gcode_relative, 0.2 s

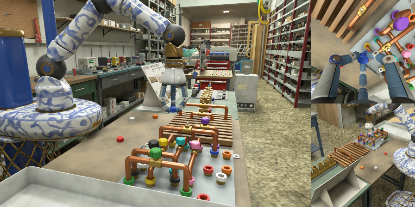R 562 27 127, 0 1 -100, 27 -96 -1, 20, tips 0 -18 146, 15 9 146, -17 9 146. Base. Camera 738 -719 338, -30 92 -24, 95 31 -1

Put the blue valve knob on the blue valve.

G91 G1 X31.0 Y-26.4 Z7.7 A-0.2 B0.0 C0.0 S5.7
